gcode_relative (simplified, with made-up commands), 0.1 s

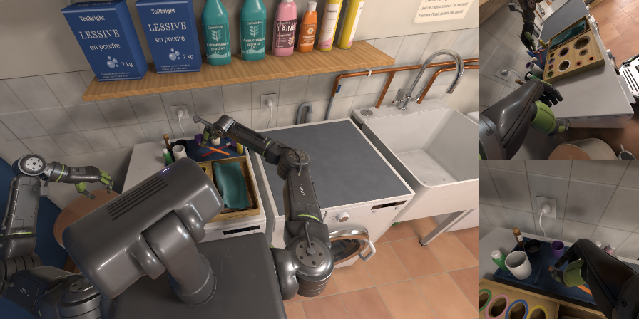R 684 1 119, 5 51 -86, 100 -9 0, 0, tips 15 37 125, 16 56 126, 7 45 64, -10 42 57, -22 41 52. L 464 388 133, -1 0 -100, -38 92 0, 42, tips 15 -19 125, 21 -75 125, 4 -76 126, -13 -76 122, -27 -77 110. Base. Camera -106 -72 788, 69 -8 -72, -16 -99 -5

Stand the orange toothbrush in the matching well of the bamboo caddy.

T1 G91 G1 X0.4 Y0.1 Z9.1 A3.2 B-0.6 C0.2 S0.0
